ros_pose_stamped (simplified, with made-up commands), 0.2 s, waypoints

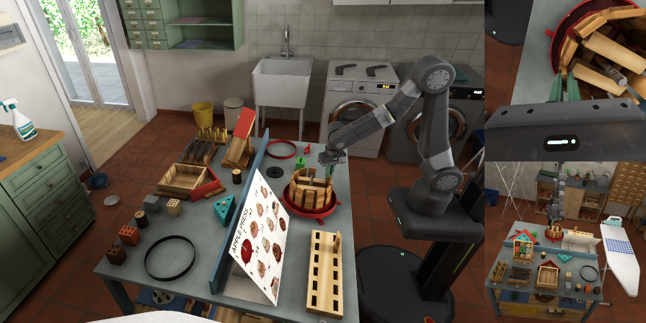R 475 -72 159, 0 0 -100, 93 37 0, 7. Base. Camera 720 960 979, 12 -80 -59, -99 -12 -4
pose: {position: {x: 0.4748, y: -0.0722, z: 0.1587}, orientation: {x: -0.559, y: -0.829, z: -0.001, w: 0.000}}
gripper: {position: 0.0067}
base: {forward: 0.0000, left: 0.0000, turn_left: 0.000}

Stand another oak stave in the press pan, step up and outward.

pose: {position: {x: 0.4752, y: -0.0721, z: 0.1498}, orientation: {x: -0.562, y: -0.827, z: -0.002, w: -0.002}}
gripper: {position: 0.0000}
base: {forward: 0.0002, left: 0.0007, turn_left: 0.000}
